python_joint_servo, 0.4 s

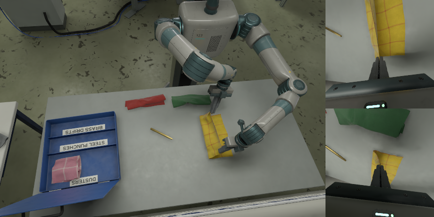R joints 115 -7 -121 126 79 -73 -50, 452 21 982, 42 -18 -89, 0 98 -20, 2. L joints 84 19 -86 78 92 -78 -122, 694 15 980, 0 -27 -96, 0 96 -27, 2. Torso joints 753. Base. Camera 939 -376 2045, -45 8 -89, 12 99 4
right.servo_j([2.012, -0.122, -2.104, 2.207, 1.371, -1.281, -0.870])
right.gripper.move(0.002)
left.servo_j([1.472, 0.339, -1.498, 1.361, 1.609, -1.359, -2.137])
left.gripper.move(0.002)
torso.move(0.753)
base.move(0.000, 0.000, 0.000)

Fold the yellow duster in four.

right.servo_j([1.956, -0.232, -2.104, 2.072, 1.433, -1.335, -0.926])
right.gripper.move(0.000)
left.servo_j([1.404, 0.446, -1.467, 1.399, 1.648, -1.261, -2.232])
left.gripper.move(0.000)
